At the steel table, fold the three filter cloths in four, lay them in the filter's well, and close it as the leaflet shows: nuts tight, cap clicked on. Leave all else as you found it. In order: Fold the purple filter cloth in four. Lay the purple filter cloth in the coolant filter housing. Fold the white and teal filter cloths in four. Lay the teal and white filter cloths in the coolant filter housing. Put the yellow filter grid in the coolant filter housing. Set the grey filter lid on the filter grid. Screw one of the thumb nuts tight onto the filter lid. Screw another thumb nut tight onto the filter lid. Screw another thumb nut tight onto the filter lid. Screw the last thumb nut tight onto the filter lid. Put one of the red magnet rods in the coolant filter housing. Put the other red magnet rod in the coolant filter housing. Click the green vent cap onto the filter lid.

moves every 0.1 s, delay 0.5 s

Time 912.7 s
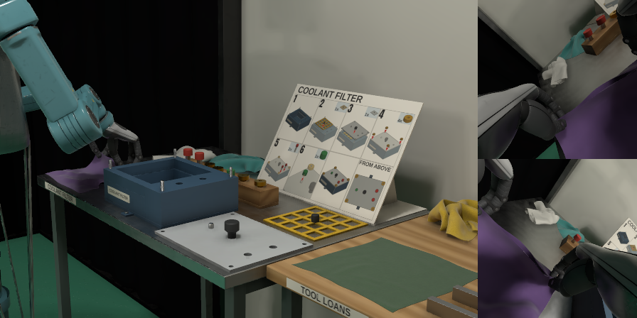C514 R423619688502600501584498554000t515542623i520556625m504556624e413573601 L398619729502600502421503438001t516458622i521443624m504442624e304580716

R514477509501497498500e513490508 L509478506501500499500
R513476509501499498500e512490509 L511476507502500498500
R511475509501500498500e510491509 L511475508502500497500
R511475509502500498500 L511475509502500497500
R511475509502500498500 L511476509502500498500e513491515
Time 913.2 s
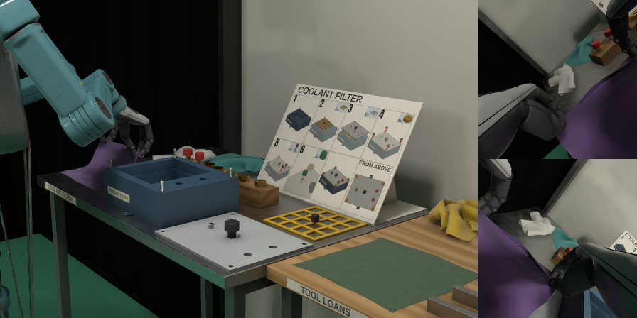C514 R431608693504600503579495561000t515542623i520556625m505556625e419570603 L402608732504600503422505438001t516458622i521443624m504442624e309579718

R511476508502500497500 L511476509502500498500e514488521
R511476509502500497500 L511475509502500498500e514489518
R511476509502500498500 L511476508501500498500
R511479507501500498500 L510479508501500498500
R510483507 L510483507501500498500
